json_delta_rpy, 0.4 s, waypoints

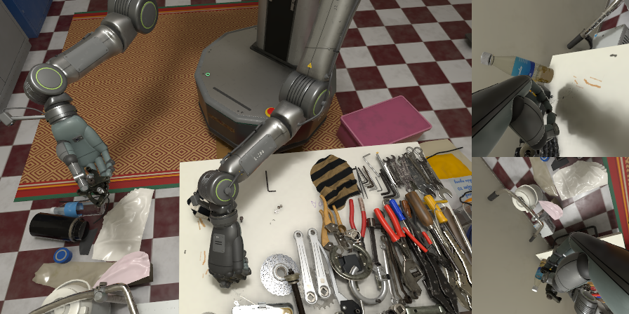R 802 84 249, 36 93 1, -3 2 -100, 2, tips 17 44 148, 25 63 149, 4 63 148, -15 61 144, -33 62 130. L 691 426 31, -15 48 -86, -94 -35 -3, 0, tips 22 -42 128, 22 -66 130, 8 -54 74, -12 -52 66, -26 -50 60. Camera 807 519 830, -40 -34 -85, -64 77 -1

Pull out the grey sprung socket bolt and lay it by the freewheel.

{"right": {"position": {"x": 0.3, "y": -0.5, "z": 0.5}, "rotation": {"roll": 0.1, "pitch": 0.0, "yaw": 0.0}, "grip": 0.00, "thumb": {"thumb_x": 2.2, "thumb_y": 37.0, "thumb_z": -18.0}, "index": {"index_x": -2.5, "index_y": -22.9, "index_z": -11.0}, "middle": {"middle_x": 1.1, "middle_y": -10.1, "middle_z": -5.3}, "ring": {"ring_x": 1.7, "ring_y": -5.7, "ring_z": -2.9}, "little": {"little_x": 0.1, "little_y": 0.0, "little_z": 0.0}}, "left": {"position": {"x": 0.7, "y": 0.8, "z": -9.3}, "grip": 0.01, "thumb": {"thumb_x": 0.9, "thumb_y": -3.5, "thumb_z": -1.8}, "index": {"index_x": 0.5, "index_y": 4.0, "index_z": -2.0}, "middle": {"middle_x": 0.0, "middle_y": 0.8, "middle_z": 0.8}, "ring": {"ring_x": 0.6, "ring_y": 0.4, "ring_z": 0.4}, "little": {"little_x": 0.6, "little_y": 0.0, "little_z": 0.0}}}
